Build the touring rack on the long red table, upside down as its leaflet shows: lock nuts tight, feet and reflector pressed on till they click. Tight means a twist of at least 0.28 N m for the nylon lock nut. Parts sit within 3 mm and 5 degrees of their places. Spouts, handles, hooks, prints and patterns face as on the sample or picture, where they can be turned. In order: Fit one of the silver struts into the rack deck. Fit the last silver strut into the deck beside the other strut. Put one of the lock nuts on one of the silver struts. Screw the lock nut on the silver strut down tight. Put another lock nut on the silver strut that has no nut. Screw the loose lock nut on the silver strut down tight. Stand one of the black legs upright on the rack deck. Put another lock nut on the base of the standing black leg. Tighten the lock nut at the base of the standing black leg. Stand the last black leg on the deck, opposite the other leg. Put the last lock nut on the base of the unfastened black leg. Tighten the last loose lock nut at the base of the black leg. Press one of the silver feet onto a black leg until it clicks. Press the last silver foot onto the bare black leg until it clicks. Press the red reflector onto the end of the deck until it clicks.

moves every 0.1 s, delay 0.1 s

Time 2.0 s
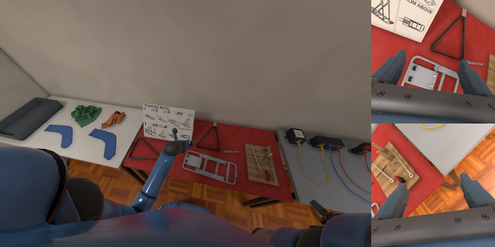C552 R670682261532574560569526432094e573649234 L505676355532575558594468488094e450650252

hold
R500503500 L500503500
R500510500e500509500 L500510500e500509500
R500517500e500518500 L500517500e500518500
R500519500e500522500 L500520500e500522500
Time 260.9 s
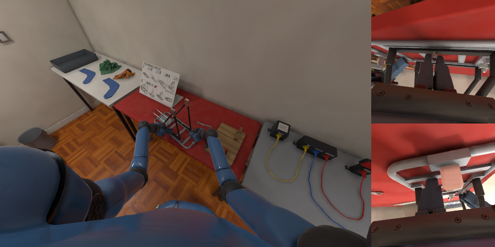C551 R511693381448571548432500427000e552642275 L478689386569566530461500592009e447643290

hold
L500501500499501501510
L500501500499501501507
hold
L500501501500500500500
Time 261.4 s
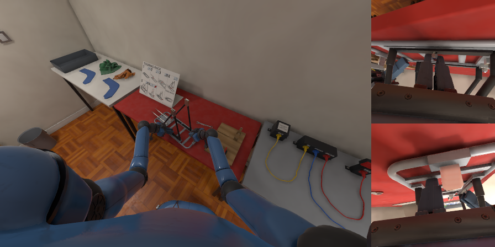C551 R511693381448571548432500427000e552642275 L478690386569566529461500592019e447643291

L500500502500493500500
L499500503500481500500
L499501503499470500500
L499501503499462500500
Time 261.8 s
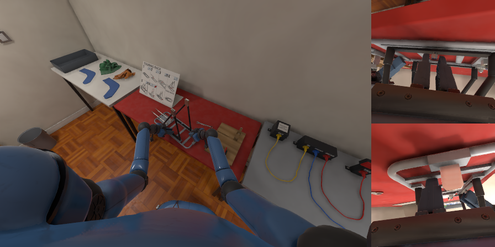C551 R511693381449571548432500427000e552642275 L477690387562567541444500583016e449647281

L498500503500460500500
L497500503500463500500
L497500503500466500500
L498501502501471500500
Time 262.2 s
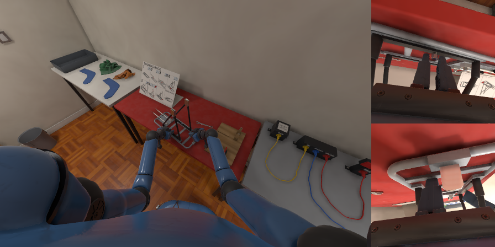C551 R511693381448571548432500427000e552642275 L476689387530567568408500540016e452650268

L499501502501477500484
L499501502500486500500
hold
hold
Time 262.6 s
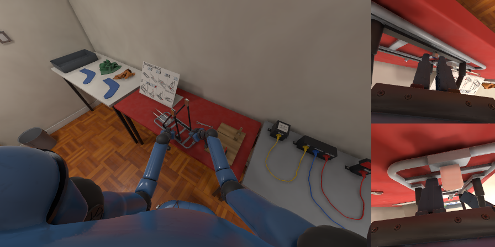C551 R511693381448571548432500427000e552642275 L476689388510566574401500514016e453650266

hold
hold
hold
L501502500499511499500
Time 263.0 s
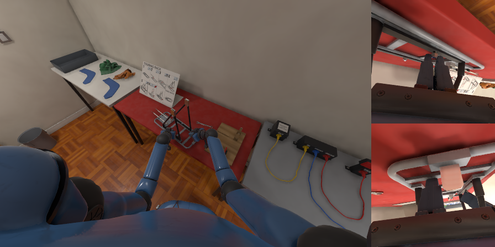C551 R511693381449571548432500427000e552642275 L476689388509566574401500513009e453650266

L502502500499524500500
L502502500499531500500
L502502500499533500500
L502502499500536501500
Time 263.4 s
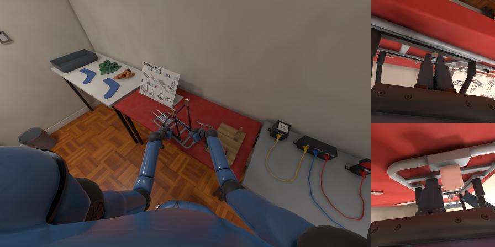C551 R511693381449571548432500427000e552642275 L477689387536567566412501547009e452650268

L503502499500540501500
L502502498500538501500
L501501499500531500500
L501501499500520500500
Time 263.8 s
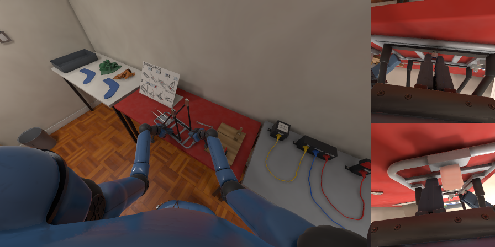C552 R511693381449571548432500427000e552642275 L478689386567566534454501589009e447644288

L501501500500509501500
hold
hold
L500501500500500500510
L500501500500500500507
